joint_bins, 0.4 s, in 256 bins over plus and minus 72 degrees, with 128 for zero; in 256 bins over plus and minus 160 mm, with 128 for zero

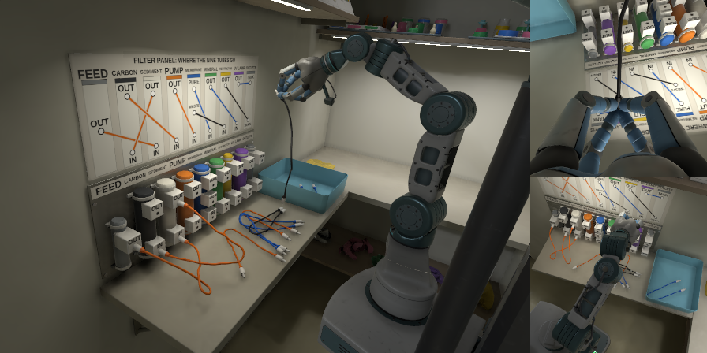R joints 69 -67 -7 78 -21 53 -28, 587 -80 1330, 80 20 -57, 30 69 66, 5, tips 0 -15 155, 14 0 155, 0 9 152, -8 0 152. Torso joints 578. Base. Camera -102 664 1472, 64 -65 -40, -68 -72 8

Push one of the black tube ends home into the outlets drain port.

128 128 128 128 128 128 128 0 128 128 128 128 128 128 128 128 128 128 128 128 128 128 128 128
